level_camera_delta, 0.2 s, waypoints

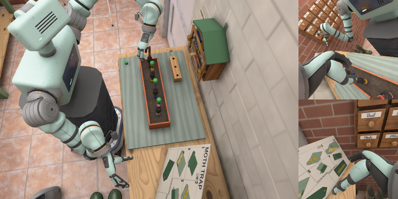R -93 812 102, 74 66 -9, -14 2 -99, 81, tips 13 -10 103, 18 89 104, 3 90 105. L -39 787 631, 5 100 -1, 37 -1 93, 34, tips 13 -17 104, 20 -63 106, 6 -63 106. Base. Camera 1857, -2 90 44, 100 2 0

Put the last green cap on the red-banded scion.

R501500500500500500500 L467530522499503496502t500502500i500500500m500501499 B500500500
